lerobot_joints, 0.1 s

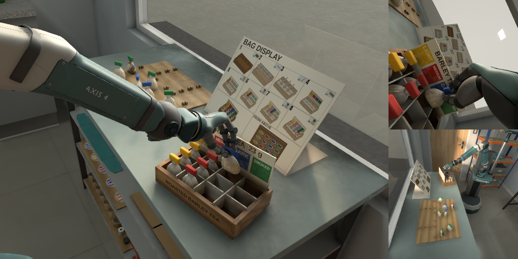R joints 66 12 119 -12 -27, 294 -538 152, -7 -52 -85, 68 -65 34, 7, tips 15 30 125, 21 53 125, 4 50 126. Torso joints 473. Base. Camera -300 -300 642, 80 -20 -57, -21 -98 5
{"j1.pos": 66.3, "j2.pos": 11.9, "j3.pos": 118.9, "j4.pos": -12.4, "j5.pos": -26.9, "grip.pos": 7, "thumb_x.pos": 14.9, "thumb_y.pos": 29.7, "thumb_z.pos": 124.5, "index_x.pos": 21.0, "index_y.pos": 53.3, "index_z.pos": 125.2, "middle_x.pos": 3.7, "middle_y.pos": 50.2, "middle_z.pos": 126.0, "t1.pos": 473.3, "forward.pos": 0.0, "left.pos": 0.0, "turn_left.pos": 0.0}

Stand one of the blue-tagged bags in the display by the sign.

{"j1.pos": 66.4, "j2.pos": 12.3, "j3.pos": 118.1, "j4.pos": -10.8, "j5.pos": -27.8, "grip.pos": 0, "thumb_x.pos": 14.4, "thumb_y.pos": 37.5, "thumb_z.pos": 122.6, "index_x.pos": 20.4, "index_y.pos": 49.6, "index_z.pos": 124.3, "middle_x.pos": 4.0, "middle_y.pos": 46.9, "middle_z.pos": 124.4, "t1.pos": 473.3, "forward.pos": 0.0, "left.pos": 0.0, "turn_left.pos": 0.0}
